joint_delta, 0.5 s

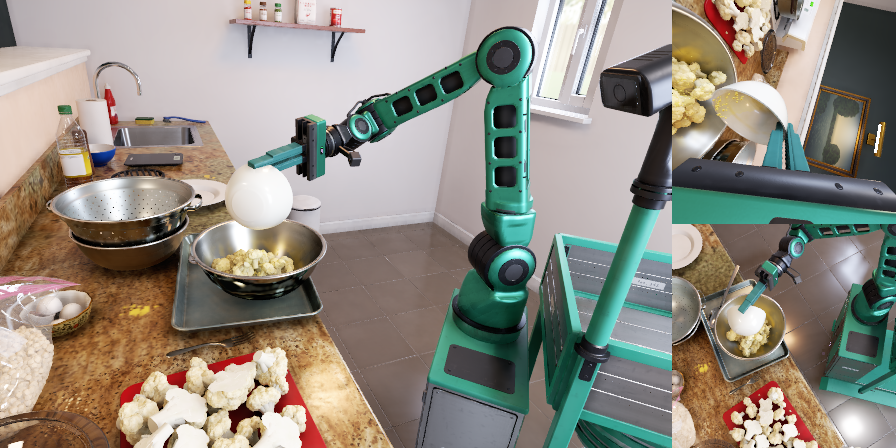R joints -29 5 -34 124 -73 -6 47, 744 252 1187, 38 91 -15, -6 19 98, 6. Camera 312 900 1418, 34 -85 -41, -92 -39 6

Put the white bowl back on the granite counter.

R408431568424729663509496
